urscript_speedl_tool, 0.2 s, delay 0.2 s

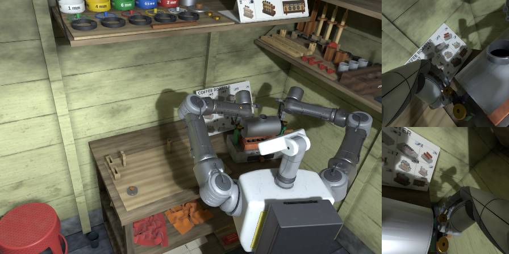R 604 969 1536, 1 100 -1, 14 1 99, 22, tips 15 30 135, 26 69 136, 7 67 135, -11 46 60. L 329 970 1468, 0 100 0, 6 0 -100, 22, tips 15 -31 134, 26 -69 135, 6 -69 135, -11 -47 60. Base. Camera 1202, 4 58 82, 100 -7 0

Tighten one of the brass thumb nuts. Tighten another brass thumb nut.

speedl(in_tool([-0.003, 0.004, 0.000, 0.00, -0.01, -1.83]), a=5) # right
rq_move(181) # right
set_thumb([0.000, -0.001, -0.001]) # right
set_index([0.000, 0.000, 0.000]) # right
set_middle([0.000, 0.000, 0.000]) # right
set_ring([0.000, 0.000, 0.000]) # right
speedl(in_tool([-0.003, -0.005, -0.003, 0.03, -0.01, -1.87]), a=5) # left
rq_move(185) # left
set_thumb([0.000, 0.000, 0.000]) # left
set_index([0.000, 0.005, 0.000]) # left
set_middle([0.000, 0.000, 0.000]) # left
set_ring([0.000, 0.005, 0.015]) # left
set_base([0.000, 0.000, 0.00])
